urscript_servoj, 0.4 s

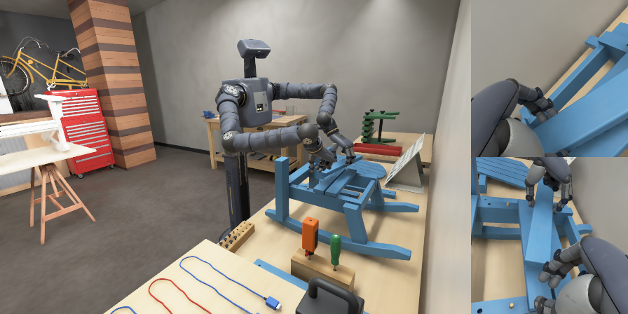R joints 47 39 -34 74 90 -87 -38, 553 -239 306, -30 16 -94, 48 88 0, 16, tips 15 31 125, 24 62 126, 6 63 125, -10 40 66, -22 39 59. L joints 88 13 -111 89 46 -57 84, 589 -31 281, 4 -1 -100, -98 22 -4, 41, tips 15 -18 124, 24 -74 126, 6 -74 125, -10 -42 56, -22 -41 51. Torso joints 803. Base. Camera 915 -1109 664, -65 70 -30, 75 66 -7
servoj([0.8154, 0.6891, -0.5911, 1.2844, 1.5794, -1.5202, -0.6629]) # right
rq_move(212) # right
set_thumb([0.015, 0.031, 0.125]) # right
set_index([0.024, 0.062, 0.126]) # right
set_middle([0.006, 0.063, 0.125]) # right
set_ring([-0.010, 0.040, 0.066]) # right
set_little([-0.022, 0.039, 0.059]) # right
servoj([1.5366, 0.2316, -1.9337, 1.5499, 0.8060, -0.9992, 1.4589]) # left
rq_move(147) # left
set_thumb([0.015, -0.018, 0.124]) # left
set_index([0.024, -0.074, 0.126]) # left
set_middle([0.006, -0.074, 0.125]) # left
set_ring([-0.010, -0.042, 0.056]) # left
set_little([-0.022, -0.041, 0.051]) # left
set_torso([0.803])
set_base([0.000, 0.000, 0.0000])

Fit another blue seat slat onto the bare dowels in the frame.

servoj([0.8194, 0.6909, -0.5902, 1.2899, 1.5810, -1.5242, -0.6555]) # right
set_little([-0.021, 0.039, 0.059]) # right
servoj([1.4576, 0.0420, -1.9234, 1.6039, 0.7297, -1.3293, 1.8315]) # left
rq_move(186) # left
set_thumb([0.017, -0.039, 0.120]) # left
set_index([0.022, -0.062, 0.123]) # left
set_middle([0.006, -0.062, 0.122]) # left
set_ring([-0.010, -0.043, 0.056]) # left
set_little([-0.021, -0.041, 0.051]) # left
set_torso([0.800])
set_base([0.000, 0.000, 0.0003])
